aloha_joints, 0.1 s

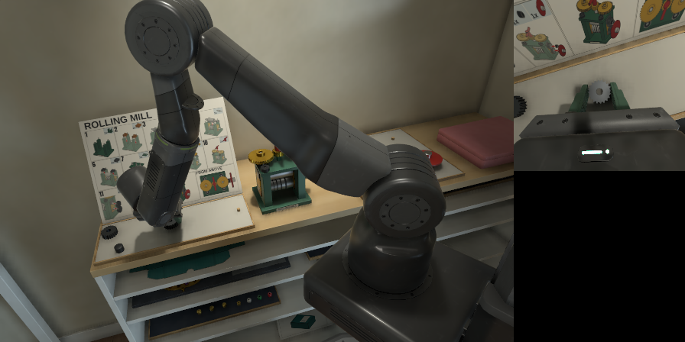R joints -34 59 93 -59 34 128, 591 183 28, 37 -34 -87, -67 -74 0, 39. Torso joints 478. Camera -110 457 629, 63 -55 -55, -70 -71 -9
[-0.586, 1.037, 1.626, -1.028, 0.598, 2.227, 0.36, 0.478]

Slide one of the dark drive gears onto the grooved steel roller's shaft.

[-0.586, 1.030, 1.628, -1.021, 0.602, 2.219, 0.00, 0.478]
